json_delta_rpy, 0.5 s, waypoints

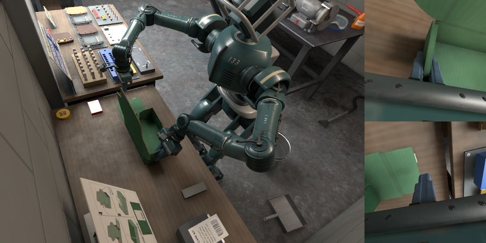R 485 -231 850, 0 0 -100, 0 -100 0, 0. L 493 163 814, 59 0 -81, 1 -100 0, 9. Base. Camera 727 595 1647, -39 -51 -77, -87 48 13

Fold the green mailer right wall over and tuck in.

{"right": {"position": {"x": 0.1, "y": -1.8, "z": -31.4}, "rotation": {"roll": -0.3, "pitch": -0.3, "yaw": 0.0}}, "left": {"position": {"x": 0.1, "y": 0.8, "z": -2.0}, "grip": 0.00}, "base": {"forward": 0.0, "left": -0.1, "turn_left": 0.0}}
